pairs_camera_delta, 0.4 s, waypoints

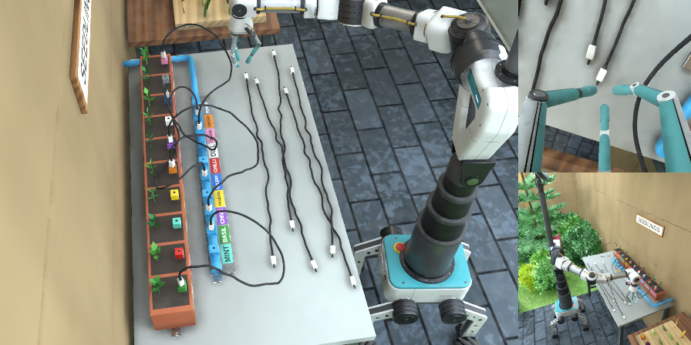R -63 -400 2137, 0 62 78, -100 1 -1, 27, tips 0 -20 199, 17 10 199, -17 10 200. Base. Camera 2294, 0 -62 -78

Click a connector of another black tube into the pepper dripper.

position x=+11 y=+38 z=+26 rotation rx=-0.1 ry=-3.0 rz=-4.0 grip=+1 thumb thumb_x=+0 thumb_y=+0 thumb_z=+0 index index_x=+0 index_y=+0 index_z=+0 middle middle_x=+0 middle_y=+0 middle_z=+0 | base forward=+0 left=+0 turn_left=+0.0
